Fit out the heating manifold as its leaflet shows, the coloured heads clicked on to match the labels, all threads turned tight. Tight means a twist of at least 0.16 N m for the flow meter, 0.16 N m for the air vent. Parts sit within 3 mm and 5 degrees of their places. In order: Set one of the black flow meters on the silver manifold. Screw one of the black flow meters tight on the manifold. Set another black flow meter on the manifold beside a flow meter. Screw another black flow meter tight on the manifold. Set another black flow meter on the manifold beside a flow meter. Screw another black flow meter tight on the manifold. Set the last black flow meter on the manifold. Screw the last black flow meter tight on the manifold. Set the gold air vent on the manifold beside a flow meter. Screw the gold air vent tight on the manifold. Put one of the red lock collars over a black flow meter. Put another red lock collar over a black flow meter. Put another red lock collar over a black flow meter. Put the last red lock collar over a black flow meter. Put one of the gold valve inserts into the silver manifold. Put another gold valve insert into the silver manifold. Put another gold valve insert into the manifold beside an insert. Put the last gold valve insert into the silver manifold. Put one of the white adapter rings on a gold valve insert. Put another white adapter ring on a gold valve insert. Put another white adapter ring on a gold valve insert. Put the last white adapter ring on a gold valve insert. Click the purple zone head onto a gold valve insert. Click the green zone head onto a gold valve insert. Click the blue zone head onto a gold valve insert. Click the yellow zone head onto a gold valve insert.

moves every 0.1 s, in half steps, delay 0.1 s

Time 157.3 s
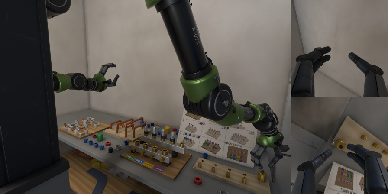C511 R629604398495600500400495497036t500473645i512527646m488526646e542525354 L458506458551453572527588538044t500531645i512470647m488470647e375511341

hold
hold
hold
R493514497
R491530497
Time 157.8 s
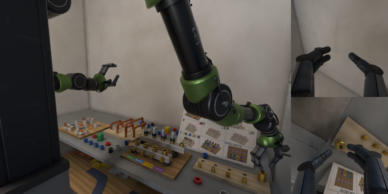C511 R629604397495600500400495497036t500473645i512527646m488526646e542525354 L458506458551453572527588538044t500531645i512470647m488470647e375511341

R491542497
R494544498t500503500i500496500m500496500
R494540498t500504500m500495500
R496532499500500500500t500504500i500496500
Rt500504500i500496500m500495500
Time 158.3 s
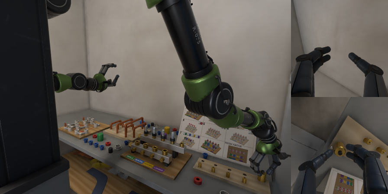C511 R628612397495600500400495497030t500476645i512523646m488523646e543524355 L458506458551453572527588538044t500531645i512470647m488470647e375511341

R498508499t500504500i500496500m500495500
Rt500504500i500496500
Rt500510497i500493498m500493498
Rt500518492i500487495m500486494
Rt500520491i500486494m500484493
Rt500519492i500486495m500483494
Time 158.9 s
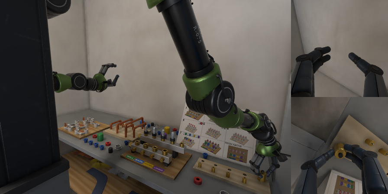C511 R628614397495600500400495497021t500481645i512518646m488519646e545523356 L458506458551453572527588538044t500531645i512470647m488470647e375511341

Ri500485495m500482494
Rt500519492m500481493
R496498499
hold
hold
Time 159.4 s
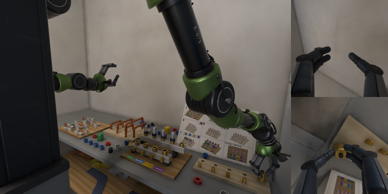C511 R628614397495600500400495497020t500482644i512518646m488519646e545523356 L458506458551453572527588538044t500531645i512470647m488470647e375511341

R496478499
R494460500
R478448509500498500500t500518493i500486495m500482494
R456446522500494500500
R425446540500484500500t500520491i500484494m500480492
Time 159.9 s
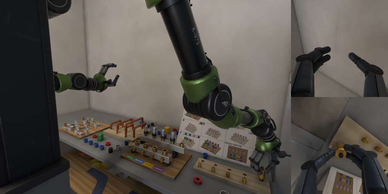C511 R626609398495600500400495496020t500482644i512518646m488519646e542525354 L458506458551453572527588538044t500531645i512470647m488470647e375511341

R401446555500474500500t500523490i500482493m500478491
R385448564500466500500t500525488i500480492m500477490
R375452567499460502500i500481492
R372454570499456502500t500524489
R370456569499454502500i500482493
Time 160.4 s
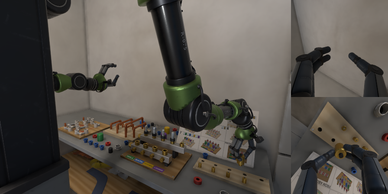C511 R607599409495600498403495478019t500482644i512518646m488519646e528531351 L458506458551453572527588538044t500531645i512470647m488470647e375511341

R371458572499452502500
R369460571499452502500
R371462572501452503500
R369464571500452504500t500523490m500478491
R369464571501452503500
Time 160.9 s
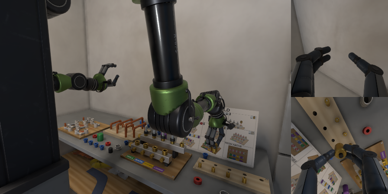C511 R584592421496600496413494451019t500482644i512518646m488519646e517534348 L458506458551453572527588538044t500531645i512470647m488470647e375511341

R369468571499454502500
R372470570499458502500
R379476566499464502500
R398486556501472503500
R422494544501478503500
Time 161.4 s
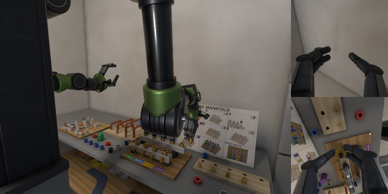C511 R558586436496600494433493426020t500482644i512518646m488519646e511535348 L458506458551453572527588538044t500531645i512470647m488470647e375511341

R450498526
hold
hold
hold
hold
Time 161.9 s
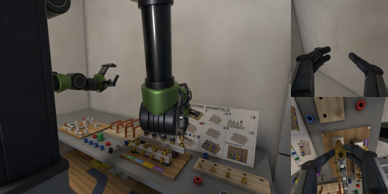C511 R550586440496600494438493421020t500482644i512518646m488519646e510535349 L458506459551453572527588538044t500531645i512470647m488470647e375511341

R501508498
R503518497503500499500
R503526497
R501526496
R501522498
R501518498
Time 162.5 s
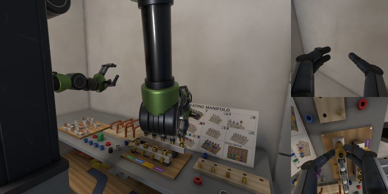C511 R550589440496600495439494421020t500482644i512518646m488519646e510535349 L458506459551453572527588538044t500531645i512470647m488470647e375511341

R499512497
hold
hold
Rt500522490
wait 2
R499502497500546500500
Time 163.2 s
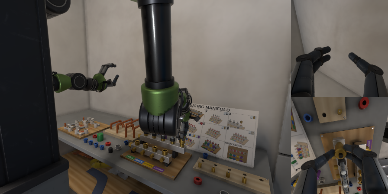C511 R550591440496600495438494421020t500482644i512518646m488519646e510535349 L458506458551453572527588538044t500531645i512470647m488470647e375511341

R500502496500592500500
R500502494500634500500
R500502494500654500500
R498502493499664497500
R498502493499666497500
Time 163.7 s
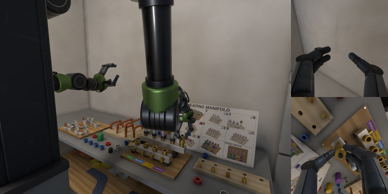C511 R550591440493600498406492466019t500481644i512517646m488519646e510534353 L458506458551453572527588538044t500531645i512470647m488470647e375511341

R498500493499668497500
R498500493497662497500t500519493i500486495m500482493
R498500493496630499500t500507498i500494499m500493498
R500500494496584499500t500499500i500501500m500501500
R501500496502512507500t500498500i500502500m500502500
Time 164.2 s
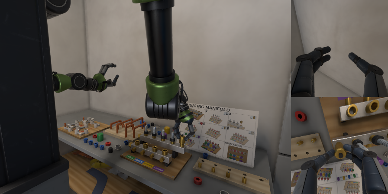C511 R550591439496600506428493570021t500481644i512518646m488519646e514529365 L458506459551453572527588538044t500531645i512470647m488470647e375511341

R503502497510448514500t500497500i500503500m500503500
R505500498513400522500t500496500i500503500m500503500
R507500498515376529500t500490500i500510500m500509500
R508498501512368532500t500489501
R507500505507364533500t500501501i500499500m500498500
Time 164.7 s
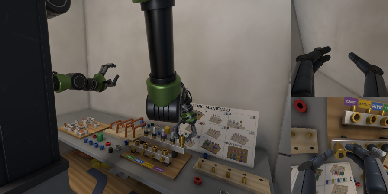C511 R550592439480598506409479535035t500473645i512525646m488526647e514531362 L458506458551453572527588538044t500531645i512470647m488470647e375511341

R506504507503364533500t500508499i500492499m500492499
R504506508496364533500t500502500i500499500m500498500
R503508510490364533500t500502500i500500501m500499500
R501508509485368529500t500512497i500492498m500491498
R500506506488406521500t500526490i500481494m500480494
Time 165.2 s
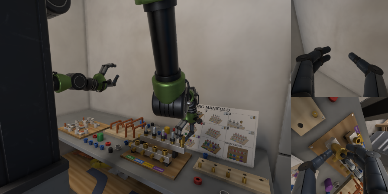C511 R550592440464591481418459460033t500474645i512524646m488524646e519528366 L458506459551453572527588538044t500531645i512470647m488470647e375511341

R501502503493458512500t500531485i500475490m500476490
R502500494498532506500t500523489i500480492m500480492
R504498489499594502500t500517494i500483494m500482494
R504498484500636500500t500512497i500486496m500486496
R504498482500656500500t500513496m500486495
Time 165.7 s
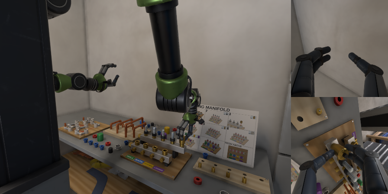C511 R550593441458587473427450453024t500480643i512521646m488521646e523525371 L458506459551453572527588538044t500531645i512470647m488470647e375510341

R501500481500664500500
R498500482499668502500t500513496i500489496m500488496
R496500483499668502500t500512497i500490497
R491500484499668502500t500511497m500490497
R488500485499668502500t500510497i500491497
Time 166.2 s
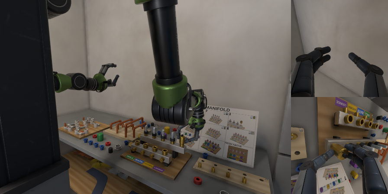C511 R550593439457587525424450542025t500479644i512521646m488521646e519531359 L458506458551453572527588538044t500531645i512470647m488470647e375510341

R487500489499668504500m500490497
R486500491499668504500t500509498i500492498m500491497
R485500494499668502500t500508498
R484500498499668502500
R485500501499668502500i500492497
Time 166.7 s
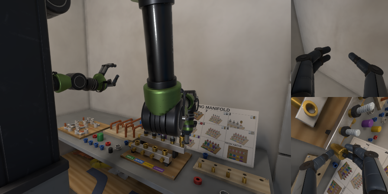C511 R549593439504587550505450586026t500478644i512521647m488521647e512535349 L458506458551453572527588538044t500531645i512470647m488470647e375511341

R486500503501668503500t500507498i500493497m500492497
R487500506502668501500t500507499i500493498
R490500509502668501500
R492500510502662501500t500506499i500494498m500493498
R495500507502630501500t500502499i500498499m500497499
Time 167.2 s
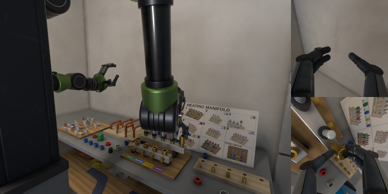C511 R548593439544586524576450542026t500478644i512521646m488521647e510534352 L458506458551453572527588538044t500531645i512470647m488470647e375511341

R496500505502588501500t500499500i500501500m500501500
R497500501502548501500t500498500i500502500m500502500
Rt500496500i500503500m500503500
Rt500496500i500504500m500503500
Rt500493501i500507500m500507500
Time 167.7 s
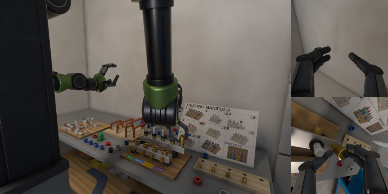C511 R548593440550587495586450491032t500476644i512525647m488525647e511532359 L458506459551453572527588538044t500531645i512470647m488470647e375511341

Rt500495501i500505500m500505500
Rt500496501
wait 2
R501500496t500499500
R501500496
R501500496
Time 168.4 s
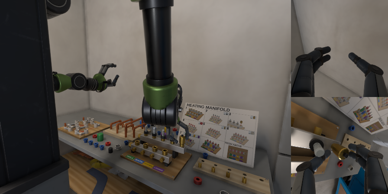C511 R548593440550587495586450490044t500469645i512530647m488530647e511532359 L458506459551453572527588538044t500531645i512470647m488470647e375511341

hold
hold
R502500494500454500500
R502498490500408500500
R503498486500368500500
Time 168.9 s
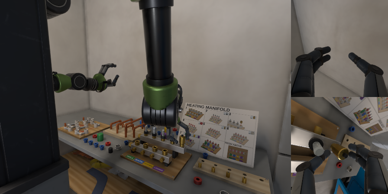C511 R548594440550587500587450499044t500469645i512530647m488530647e511532358 L458506459551453572527588538044t500531645i512470647m488470647e375511341

R504498484500352500500
R505498487500348500500
R507500488500346500500
R508500490500344500500
R509500493498344499500
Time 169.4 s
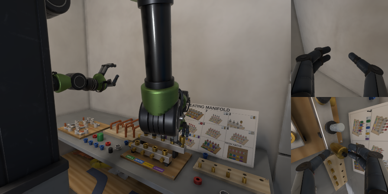C511 R549593439533586538557450565044t500469645i512530647m488530647e510535349 L458506458551453572527588538044t500531645i512470647m488470647e375511341

R508500495498344499500
R510500497498344499500
R511500500498344499500
R510498502500344500500
R509498503501344498500
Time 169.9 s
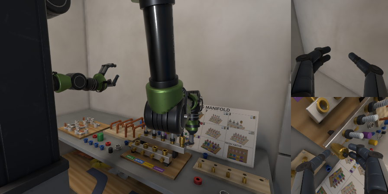C511 R550594439479586546464450579044t500469645i512530647m488530647e514534351 L458506458551453572527588538044t500531645i512470647m488470647e375511341

R509498505501344498500
R506500507501344498500
R504498508499344497500t500504500i500495500m500495500
R501498509501344498500t500505500m500494500
R498498510501344498500t500505500i500495500
